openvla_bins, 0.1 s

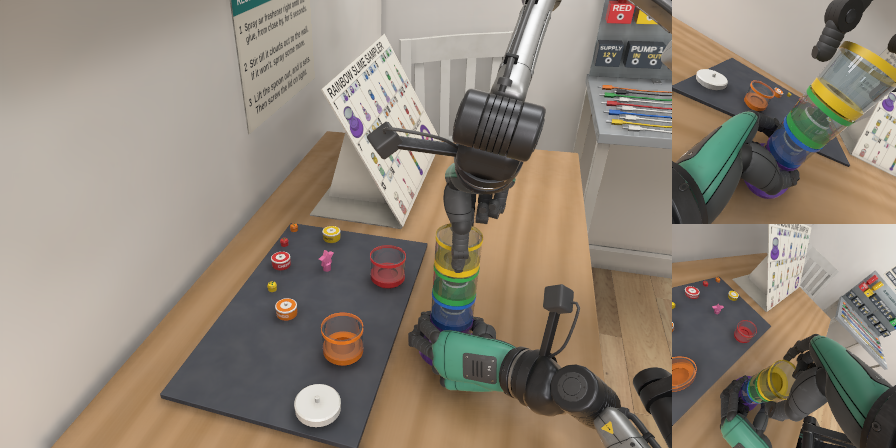R 150 21 663, 4 84 54, 16 -53 83, 46, tips 15 5 124, 15 88 126, 6 43 74, -10 41 66, -21 39 59. L 155 137 749, -1 -18 98, 100 -6 -1, 39, tips 15 -16 124, 24 -69 125, 6 -73 125, -10 -44 55, -22 -42 51. Base. Camera 558, -4 -85 -53

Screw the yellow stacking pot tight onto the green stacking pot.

128 128 128 127 103 112 122 128 128 128 128 128 128 128 128 128 128 128 128 128 128 128 128 128 128 128 128 128 65 128 128 128 128 128 128 128 128 128 128 128 128 128 128 128 128 128 128
